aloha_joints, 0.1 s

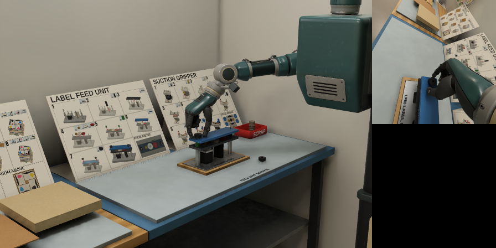R joints 68 38 -83 95 80 -48 -13, 545 -7 134, 1 0 -100, 40 92 0, 19, tips 15 23 125, 16 71 126, 6 43 73, -10 41 65, -22 40 58. Torso joints 769. Base. Camera -529 1175 597, 67 -70 -26, -72 -69 0
[1.187, 0.667, -1.452, 1.654, 1.388, -0.838, -0.234, 0.20, 0.015, 0.023, 0.125, 0.016, 0.071, 0.126, 0.006, 0.043, 0.073, -0.010, 0.041, 0.065, -0.022, 0.040, 0.058, 0.769, 0.000, 0.000, 0.000]

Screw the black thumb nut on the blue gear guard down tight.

[1.189, 0.596, -1.403, 1.479, 1.715, -1.002, -0.829, 0.20, 0.015, 0.022, 0.125, 0.015, 0.071, 0.126, 0.007, 0.044, 0.073, -0.010, 0.041, 0.066, -0.021, 0.040, 0.059, 0.769, 0.000, 0.000, 0.000]
